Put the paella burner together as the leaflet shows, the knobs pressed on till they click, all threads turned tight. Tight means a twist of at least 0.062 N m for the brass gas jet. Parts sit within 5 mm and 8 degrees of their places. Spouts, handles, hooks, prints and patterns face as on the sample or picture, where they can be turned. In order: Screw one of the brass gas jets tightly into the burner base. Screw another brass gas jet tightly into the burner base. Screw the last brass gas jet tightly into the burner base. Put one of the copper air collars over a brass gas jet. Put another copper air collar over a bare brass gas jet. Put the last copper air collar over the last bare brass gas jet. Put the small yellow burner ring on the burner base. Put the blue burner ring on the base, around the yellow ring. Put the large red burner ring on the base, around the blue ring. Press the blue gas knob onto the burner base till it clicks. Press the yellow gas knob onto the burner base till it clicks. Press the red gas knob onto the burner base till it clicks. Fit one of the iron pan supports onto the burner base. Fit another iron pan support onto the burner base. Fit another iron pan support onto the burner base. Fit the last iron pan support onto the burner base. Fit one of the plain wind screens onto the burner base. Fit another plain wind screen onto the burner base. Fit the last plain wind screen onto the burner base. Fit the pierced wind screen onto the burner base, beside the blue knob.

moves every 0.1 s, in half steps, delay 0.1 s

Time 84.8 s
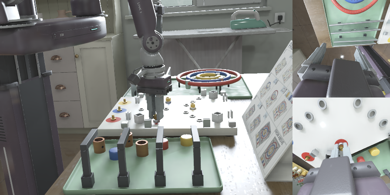C516 R495583483499600500575500434015e473460480 L502534623499600499458499409094e471423591

R496500500501610502500
R496500500500608500500
R496500500500610500500
R496500500501610502500
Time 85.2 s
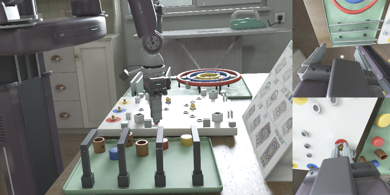C516 R495583483500600500502500400015e473460480 L502534623499600499458499409094e471423591

R496500500501610502500
R496500500501610502500
R496500500501608502500
R496500500501608502500
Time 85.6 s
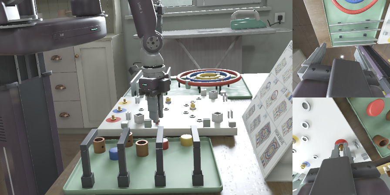C516 R495583482499600500427499431015e473460480 L502534623499600499458499409094e471423591

R496500500501610502500
R496500500501608502500
R496500500501610502500
R496500502500610500500
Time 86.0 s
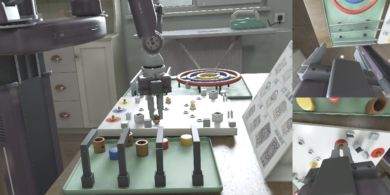C516 R495583482499600500400499507015e473460480 L502534623499600499458499409094e471423591

R496500502500610500500
R496500502501608502500
R498500501501600502500
R498500501500588500500
